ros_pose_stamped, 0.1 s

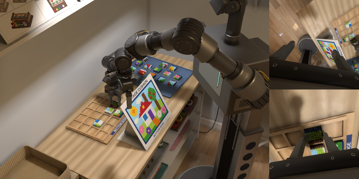R 502 -462 50, 0 0 -100, -70 71 0, 53. L 536 -19 435, 0 0 -100, 0 -100 0, 110. Base. Camera 786 1043 1330, -21 -76 -61, -96 29 -3
right_pose: {position: {x: 0.5020, y: -0.4617, z: 0.0502}, orientation: {x: -0.378, y: 0.926, z: -0.002, w: 0.001}}
right_gripper: {position: 0.0528}
left_pose: {position: {x: 0.5356, y: -0.0194, z: 0.4355}, orientation: {x: 1.000, y: 0.000, z: 0.000, w: 0.000}}
left_gripper: {position: 0.1100}
base: {forward: 0.0000, left: 0.0000, turn_left: 0.000}

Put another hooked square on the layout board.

right_pose: {position: {x: 0.4878, y: -0.4683, z: 0.0679}, orientation: {x: -0.374, y: 0.928, z: -0.002, w: -0.008}}
left_pose: {position: {x: 0.5358, y: -0.0196, z: 0.4353}, orientation: {x: 1.000, y: 0.000, z: 0.000, w: 0.000}}
base: {forward: 0.0000, left: -0.0001, turn_left: 0.000}
